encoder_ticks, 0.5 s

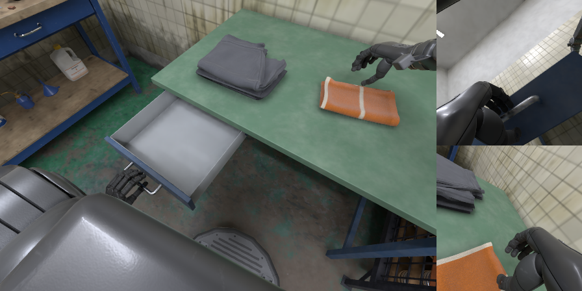R joints 91 23 -94 44 117 -38 -33, 735 -141 919, 19 16 -97, 74 62 24, 40, tips 15 19 124, 21 74 126, 4 74 125, -12 75 121, -28 77 109. L joints -8 64 -82 84 -114 -113 158, 184 374 739, 96 -18 -21, -21 4 -98, 37, tips 15 -21 124, 21 -73 125, 4 -72 125, -12 -73 121, -27 -75 110. Torso joints 250. Base. Head 26 54. Camera 94 33 1324, 46 25 -85, 43 -90 -3
3088,2314,984,2544,3379,1615,1671,40,15,19,124,21,74,126,4,74,125,-12,75,121,-28,77,109,1956,2778,1116,3001,748,758,3847,37,15,-21,124,21,-73,125,4,-72,125,-12,-73,121,-27,-75,110,250,0,0,2048,2341,2666

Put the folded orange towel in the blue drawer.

3085,2313,986,2539,3380,1614,1665,58,15,10,124,21,83,125,4,83,125,-12,84,121,-28,86,110,1840,2812,1167,3036,730,738,3842,36,15,-21,124,21,-73,125,4,-72,125,-12,-73,121,-27,-75,110,251,0,0,2048,2340,2666
